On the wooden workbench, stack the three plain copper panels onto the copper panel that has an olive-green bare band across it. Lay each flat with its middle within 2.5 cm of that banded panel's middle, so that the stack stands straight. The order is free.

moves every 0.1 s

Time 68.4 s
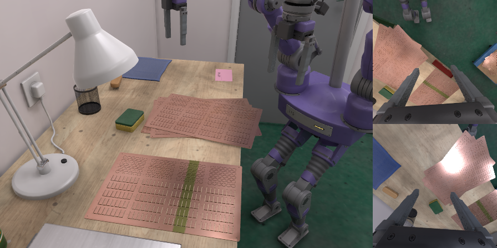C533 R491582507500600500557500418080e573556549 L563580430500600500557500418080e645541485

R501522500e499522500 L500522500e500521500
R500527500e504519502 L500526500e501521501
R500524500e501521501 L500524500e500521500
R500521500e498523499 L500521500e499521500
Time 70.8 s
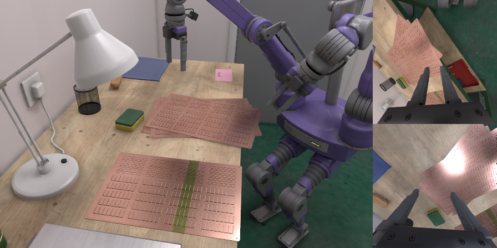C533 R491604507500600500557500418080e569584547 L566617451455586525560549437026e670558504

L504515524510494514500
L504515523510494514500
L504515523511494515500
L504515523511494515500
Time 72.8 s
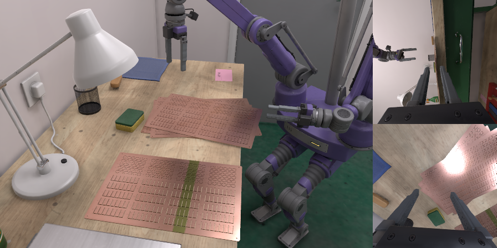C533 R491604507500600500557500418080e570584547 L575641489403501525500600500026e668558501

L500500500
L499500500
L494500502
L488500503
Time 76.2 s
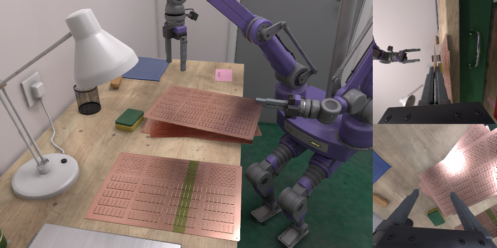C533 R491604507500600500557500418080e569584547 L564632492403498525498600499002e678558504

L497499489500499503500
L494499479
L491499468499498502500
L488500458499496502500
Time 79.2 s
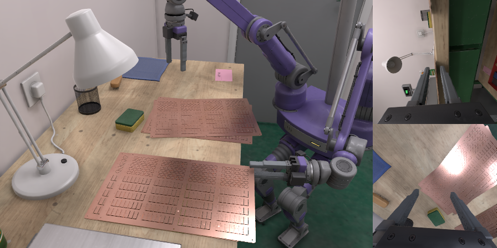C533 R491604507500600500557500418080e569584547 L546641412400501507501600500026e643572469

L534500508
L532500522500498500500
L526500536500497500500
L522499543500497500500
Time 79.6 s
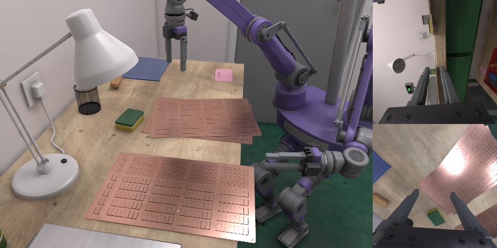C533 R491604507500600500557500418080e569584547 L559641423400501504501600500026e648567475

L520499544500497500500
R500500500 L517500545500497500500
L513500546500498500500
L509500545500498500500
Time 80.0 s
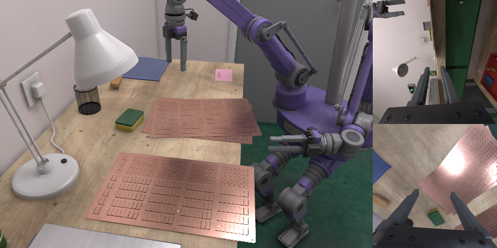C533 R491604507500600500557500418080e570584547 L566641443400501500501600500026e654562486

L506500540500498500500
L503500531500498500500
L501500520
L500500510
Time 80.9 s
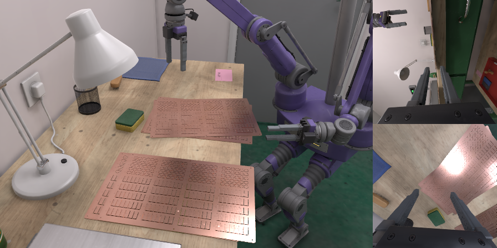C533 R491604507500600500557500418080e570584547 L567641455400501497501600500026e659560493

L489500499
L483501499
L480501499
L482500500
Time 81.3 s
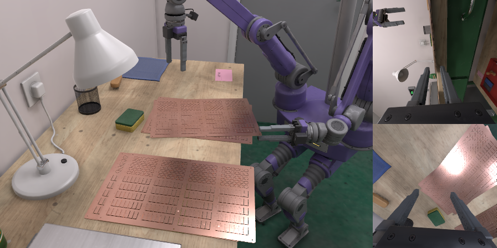C533 R491604507500600500557500418080e570584547 L559641455400501498501600500026e657560491

L486500500
L492500500
hold
hold
L501500500500500500474
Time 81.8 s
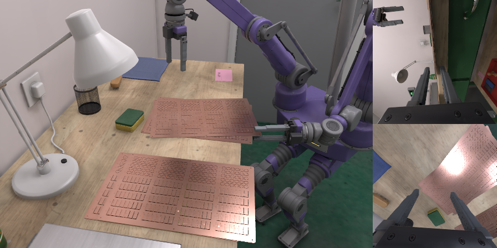C533 R491604507500600500557500418080e570584547 L556641455400501497501600500026e655561491

hold
L500500500
hold
hold
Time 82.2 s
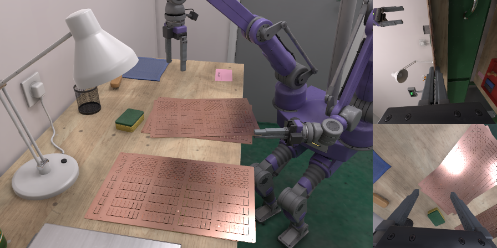C533 R491604507500600500557500418080e570584547 L556641455400501497501600500002e655561491

hold
L500499500
L500495500
L500490500500500501500
L500485500501500502500
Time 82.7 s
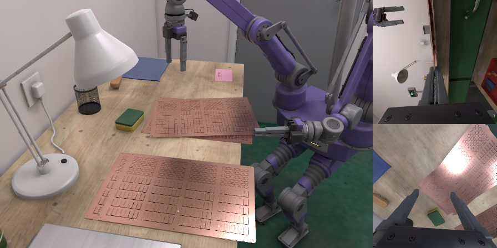C533 R491604507500600500557500418080e570584547 L556639455400501498501600499002e658560493

L500482500502500503500
L500483500502500504500
L500486500
L500492500
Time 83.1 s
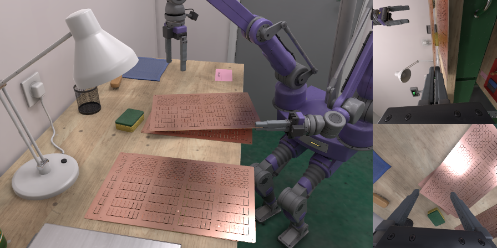C533 R491604507500600500557500418080e570584547 L556633455400500497500600500002e665558499

hold
hold
L499499491502500503500
L497498481502501504500
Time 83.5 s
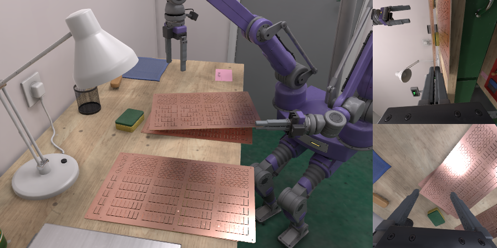C533 R491604507500600500557500418080e570584547 L556632454400499498499600500002e664558498

L494499467502501503500
L492500456502501502500
L491499450501502502500
L491499447501502502500
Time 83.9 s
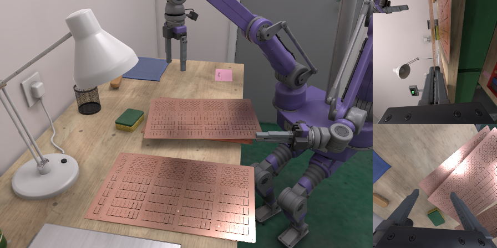C533 R491604507500600500557500418080e570584548 L553633436400499502499600501002e655561488

L491499447501502503500
L491499447501502503500
L491499447502502502500
L491500447502501502500
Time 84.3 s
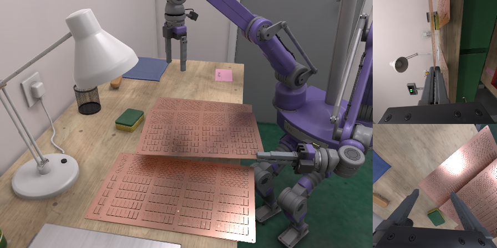C533 R491604507500600500557500418080e570584548 L549633416400498507498600501002e647568474

L491500447501501502500
L490499447501502502500
L491499447502502502500
L491499447502502502500
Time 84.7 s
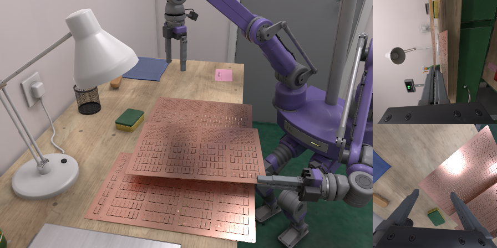C533 R491604507500600500557500418080e570584548 L545633390401499512499600501002e642578459

L491499447501502502500
L491499447501502502500
L492500449502502502500
L492501454
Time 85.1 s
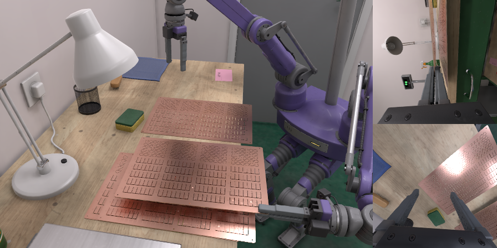C533 R491604507500600500557500418080e570583548 L541634367401499517499600501002e639594444

L494506465501500502500
L496511478500500501500
L498514489500501501500
L499514496499500499524
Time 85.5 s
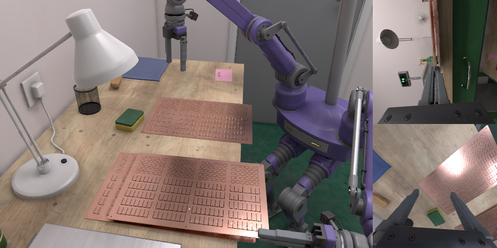C533 R491604507500600500557500418080e570584548 L539638355402500518500600500002e638607436

L500509499
hold
hold
hold
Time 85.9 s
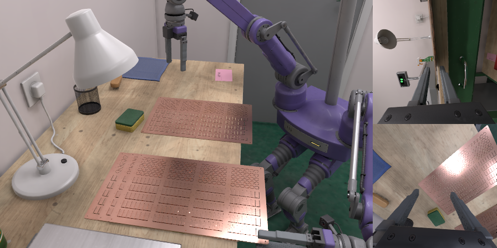C533 R491604507500600500557500418080e570584547 L539641355402501518501600500026e638607435

hold
hold
hold
L509500499
L519500499
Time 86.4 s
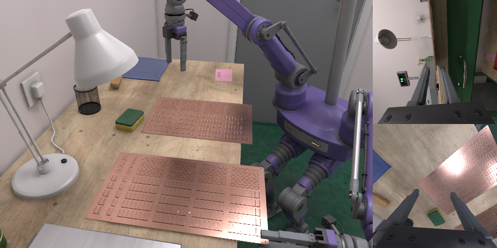C533 R491604507500600500557500418080e570584547 L540641355402501517501600500026e639607435

L527500507
L529500520
L522500536
L514500549500501500500
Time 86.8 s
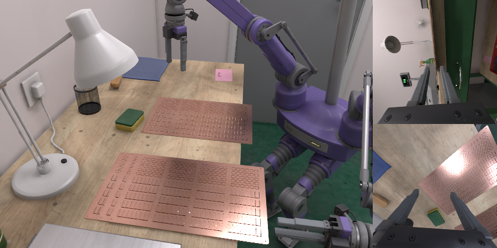C533 R491604507500600500557500418080e570584547 L552641366401500517500600500026e642596441

L510500554
L509501555
L509501555
L509500555
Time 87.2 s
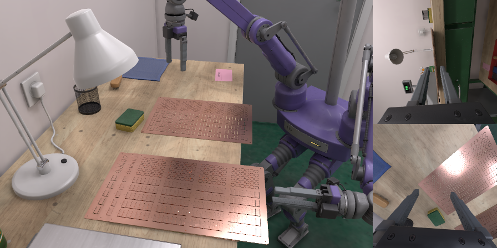C533 R491604507500600500557500418080e570584547 L556641390402500517500600500026e644581453

L510500554
L509501554
L508501554
L508500555
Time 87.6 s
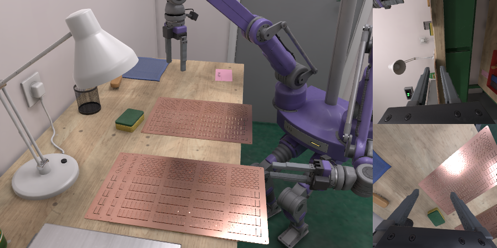C533 R491604507500600500557500418080e570584547 L560641414402500518500600500026e647572466

L507500555
L505501555
L503501555
L501500555
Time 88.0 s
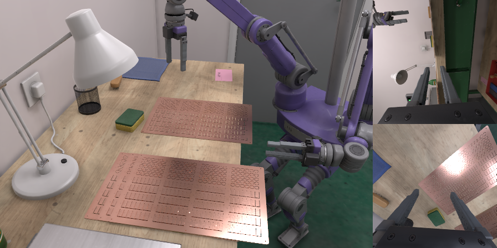C533 R491604507500600500557500418080e570584547 L562641439402500518500600500026e650565478

L501500555
L501501554
L500501552
L500500549
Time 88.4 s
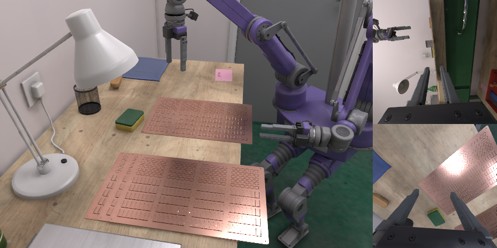C533 R491604507500600500557500418080e570584547 L562642462402500518500600500026e654562488

L501500538
L501500525
L500501512
hold
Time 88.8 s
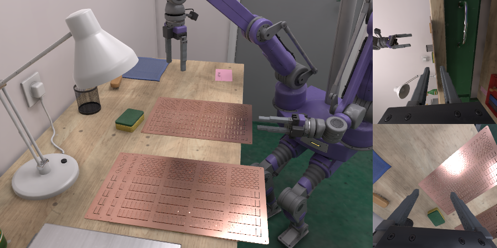C533 R491604507500600500557500418080e570584547 L563642472402500518500600500026e657560492

hold
hold
L493500501
L486500502
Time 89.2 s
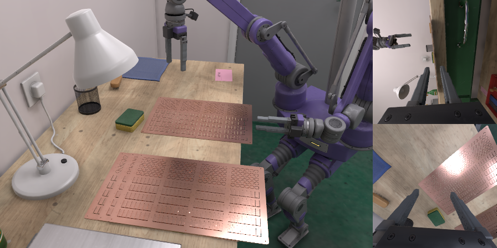C533 R491604507500600500557500418080e570584548 L561642472402500518500600500026e657560492

L481499503
L479499504
L481500504
L485500502
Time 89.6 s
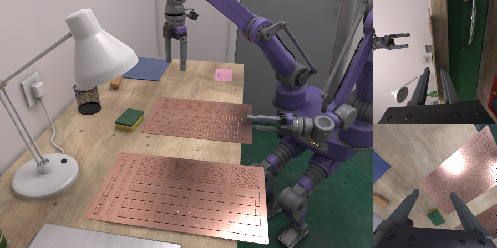C533 R491604507500600500557500418080e570584547 L552642473402501518500600500026e655561491

L491500501
hold
hold
L501500500500500500474
hold
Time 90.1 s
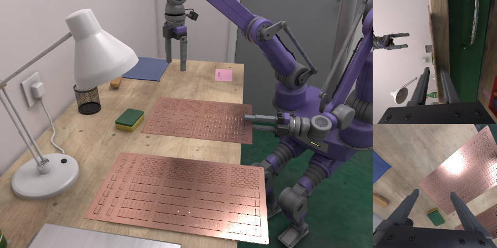C533 R491604507500600500557500418080e570584547 L551642474402500518500600500026e654561490

hold
hold
hold
hold
L500499500
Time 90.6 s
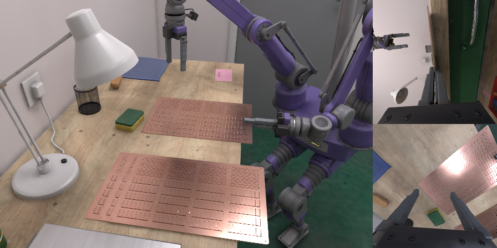C533 R491604507500600500557500418080e570584547 L551642474402500518500600500002e654561490

L500495500
L500490500
L500485500500500502500
L500482500
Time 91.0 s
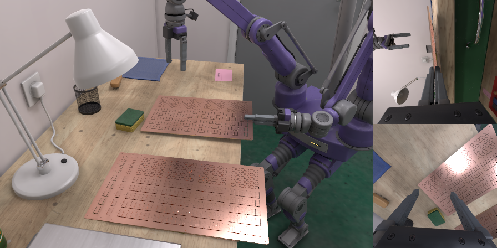C533 R491604507500600500557500418080e570584547 L551637474402502518501600499002e659560494

L500483500501500503500
L500486500
L500492500
hold
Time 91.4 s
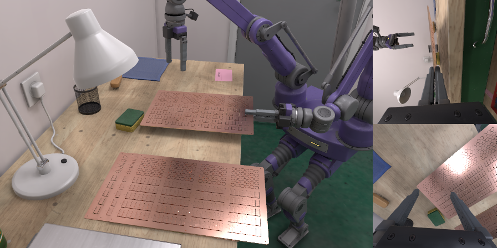C533 R491604507500600500557500418080e570584547 L551633474402501518501600500002e665558498

L500499500501500503500
L500498500501500504500
hold
hold
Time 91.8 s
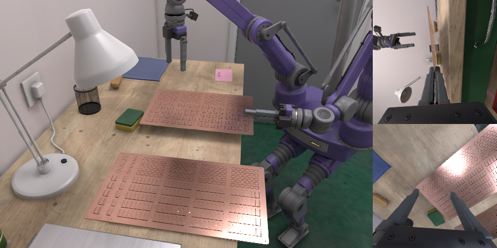C533 R491604507500600500557500418080e570584547 L551633474402499518499600500002e664559497

L501499491
L501499480
L500499466500499503500
L499499456
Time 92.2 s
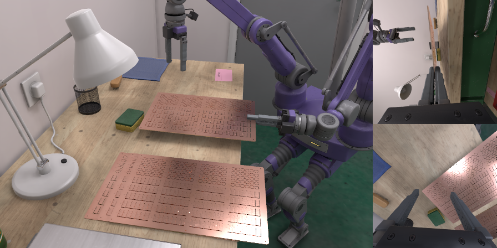C533 R491604507500600500557500418080e570584548 L551633463402499518498600500002e660559495

L499499449
L500499446
L500498444
L500499445
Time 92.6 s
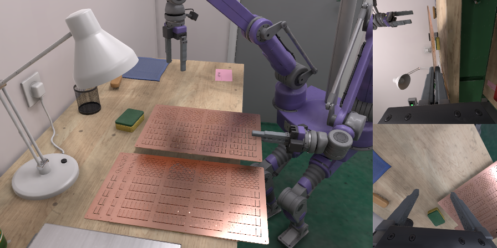C533 R491604507500600500557500418080e570584548 L551633442402499519499600500002e652563485

L500499445
L500499445
L500499445
L500499446
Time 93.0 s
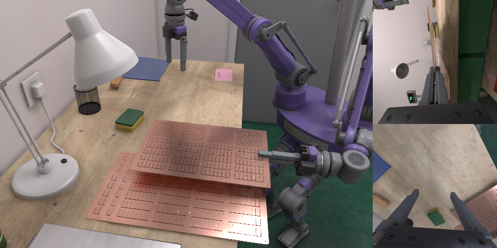C533 R491604507500600500557500418080e570584548 L551633415402499518499600500002e647568473

L500498446
L500498445
L500499447
L500501452
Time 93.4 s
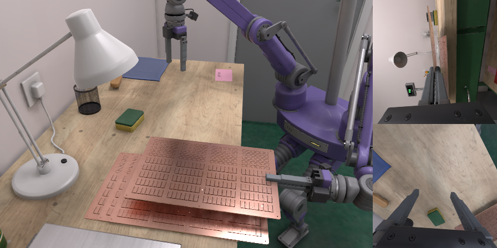C533 R491604507500600500557500418080e570584548 L551633391402499518499600500002e644576460

L500505464
L500511477500499501500
L500514489500500500500
L500514496500500499524
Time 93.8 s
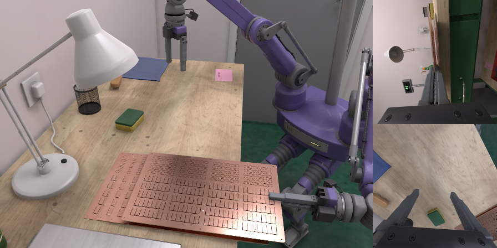C533 R491604507500600500557500418080e570584548 L551638382402501518501600500002e643583452

L500509499
L500503500500500501500
hold
hold
hold
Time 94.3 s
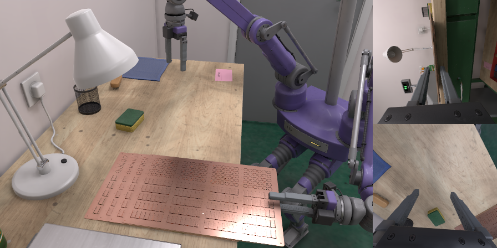C533 R491604507500600500557500418080e570584547 L551640382402501518501600500026e643584451

L505500500
L510500499
L515500497
L518501496
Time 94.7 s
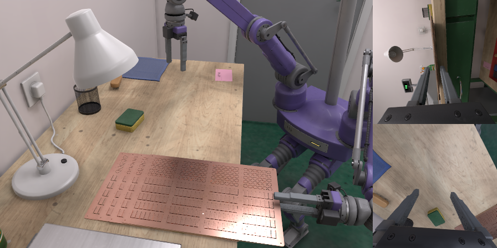C533 R491604507500600500557500418080e570584547 L555640382402500518500600500026e644584451

L517501497
L512501498504500499540
L506501499521500496540
L502500500540500493540
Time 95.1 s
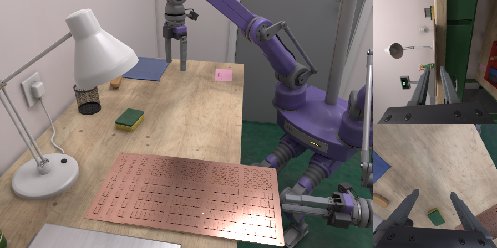C533 R491604507500600500557500418080e570584547 L560640381402501518503599513026e646583450

L500500500549500492540
L500500500551500491539
L500500500552500491500
L500500500551500491500
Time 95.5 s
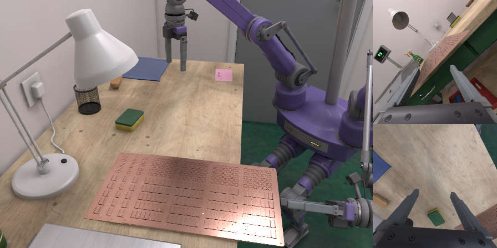C533 R491604507500600500557500418080e570584547 L560640381402500518514562577080e646584450

L500500500551500491500
L498500500548500491500
L491500501530500495500
L483500503
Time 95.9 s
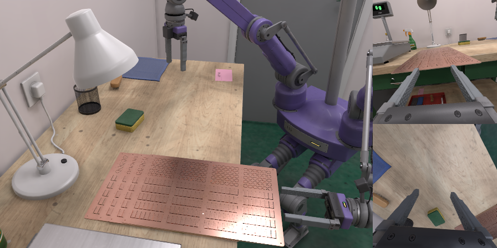C533 R491604507500600500557500418080e570584547 L560640381402501518518504598080e645584450

L478500504
L475500505
L473500505
L473500505
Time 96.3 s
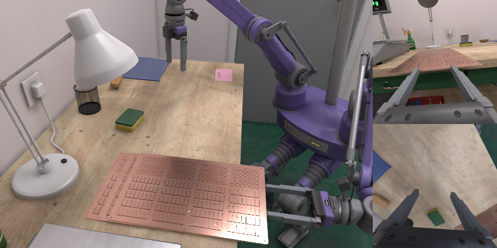C533 R491604507500600500557500418080e570584547 L550640382402500518518501598080e641585450

L473500505
L473500505
L477500504
L483500503
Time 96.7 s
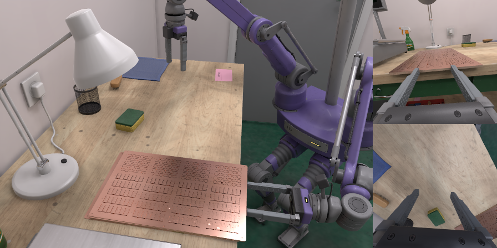C533 R491604507500600500557500418080e570584547 L537640385402500518518501598080e638587451

L491500502
hold
hold
L508498498
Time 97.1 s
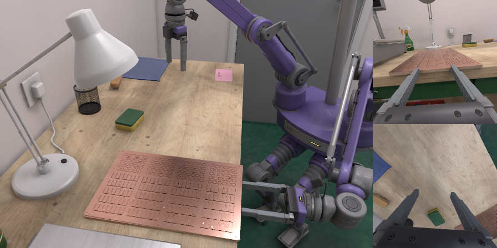C533 R491604507500600500557500418080e570584547 L535640385402500518518501598080e637587451

L517496497
L529494495
L535493494
L531493494
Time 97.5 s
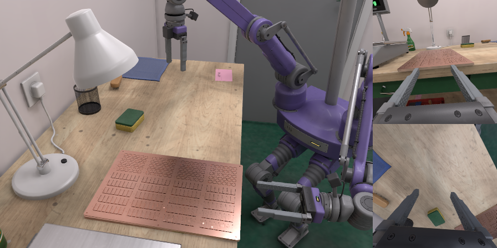C533 R491604507500600500557500418080e570584547 L546638383402500518518501598080e641584452

L522495496501500499500
L511498498
L503499500500500500500
hold
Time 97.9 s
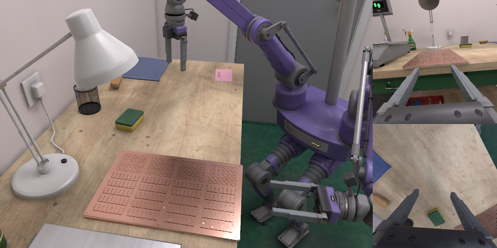C533 R491604507500600500557500418080e570584547 L552637382402501518518500598080e644583452

hold
hold
hold
hold
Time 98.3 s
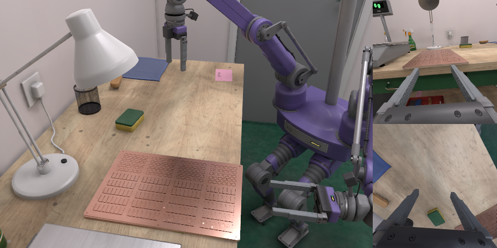C533 R491604507500600500557500418080e570584547 L552637382402501518518500598080e644583452

hold
hold
hold
hold
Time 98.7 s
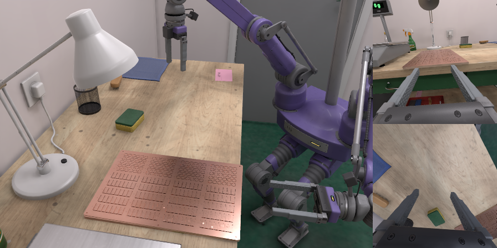C533 R491604507500600500557500418080e570584547 L552637382402501518518500598080e644583452

done
